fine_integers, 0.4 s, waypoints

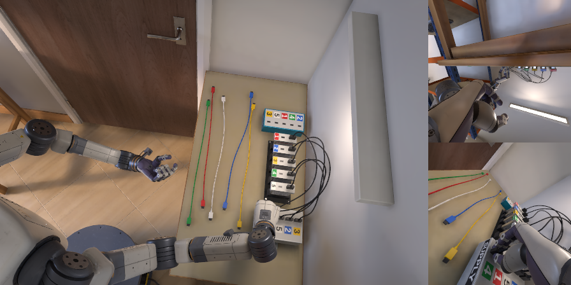R 508 -553 880, 18 -15 -97, 91 39 11, 2, tips 14 36 123, 24 53 126, 6 53 126, -10 43 56, -22 42 51. L 506 -180 889, 43 -48 77, 34 87 35, 10, tips 15 -29 124, 15 -64 126, 6 -44 74, -10 -41 67, -21 -39 59. Base. Camera 207 -480 2000, 37 17 -91, 50 -86 4
50792,-55268,88039,16156,24120,-304,184,1398,3592,12324,2385,5275,12611,612,5275,12650,-1037,4270,5593,-2174,4163,5088,50595,-18007,88911,4551,5286,-2468,993,1485,-2915,12443,1537,-6449,12557,629,-4367,7422,-997,-4058,6666,-2142,-3916,5946,0,0,0

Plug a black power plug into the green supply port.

50789,-55373,87417,16366,24417,-344,0,2069,7377,10305,1798,3059,11523,408,2942,11213,-1060,4294,5580,-2098,4076,5153,50869,-18428,88707,4598,5324,-2460,988,1468,-2914,12441,1526,-6443,12512,621,-4365,7430,-1002,-4070,6656,-2076,-3919,5875,2,-4,1
